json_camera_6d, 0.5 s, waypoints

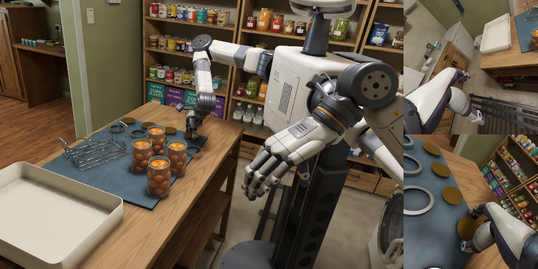R -46 -3 1302, -9 88 47, -30 -47 83, 65, tips 15 7 124, 24 87 125, 6 87 126, -10 40 64, -22 39 58. L 139 91 532, -8 89 45, 97 -3 24, 96, tips 15 12 123, 21 -106 124, 4 -106 125, -13 -107 122, -28 -104 102. Base. Camera 623, 8 -89 -45
{"right": {"position": [-0.046, -0.003, 1.302], "rotation": [-0.951, 0.068, -0.303, -0.298, -0.469, 0.831], "gripper": 0.065, "thumb": [0.015, 0.007, 0.124], "index": [0.024, 0.087, 0.125], "middle": [0.006, 0.087, 0.126], "ring": [-0.010, 0.040, 0.064], "little": [-0.022, 0.039, 0.058]}, "left": {"position": [0.139, 0.091, 0.532], "rotation": [-0.230, -0.457, 0.859, 0.970, -0.033, 0.243], "gripper": 0.096, "thumb": [0.015, 0.012, 0.123], "index": [0.021, -0.106, 0.124], "middle": [0.004, -0.106, 0.125], "ring": [-0.013, -0.107, 0.122], "little": [-0.028, -0.104, 0.102]}, "base": [0.000, 0.000, 0.000]}

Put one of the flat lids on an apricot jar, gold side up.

{"right": {"position": [-0.051, -0.040, 1.216], "rotation": [-0.849, 0.174, -0.499, -0.521, -0.438, 0.733], "gripper": 0.062, "thumb": [0.015, 0.009, 0.124], "index": [0.024, 0.087, 0.125], "middle": [0.006, 0.086, 0.125], "ring": [-0.010, 0.040, 0.064], "little": [-0.021, 0.039, 0.059]}, "left": {"position": [0.139, 0.091, 0.532], "rotation": [-0.230, -0.457, 0.859, 0.970, -0.033, 0.243], "gripper": 0.096, "thumb": [0.015, 0.012, 0.123], "index": [0.021, -0.106, 0.124], "middle": [0.004, -0.106, 0.125], "ring": [-0.013, -0.107, 0.122], "little": [-0.028, -0.104, 0.102]}, "base": [0.000, 0.000, 0.000]}
